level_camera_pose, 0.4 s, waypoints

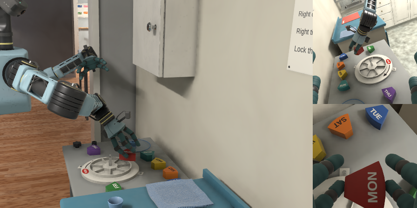R -82 513 1246, 64 76 -13, -21 1 -98, 48, tips 19 -32 131, 19 32 131, -19 33 131, -19 -33 131. L -298 280 1655, 24 23 -94, -93 32 -17, 112, tips 19 66 131, 19 -66 131, -19 -66 131, -19 66 131. Base. Camera 1490, 1 26 97, 100 -3 0
R479628561564576487479501402048t500500500i500500500m500500500r500500500 L426570664524523406407532483112t500500500i500500500m500500500r500500500 B500500500

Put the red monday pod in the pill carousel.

R464628569549576457433502426048i500501500m500496500r500503500 L426570664525522406407532483112
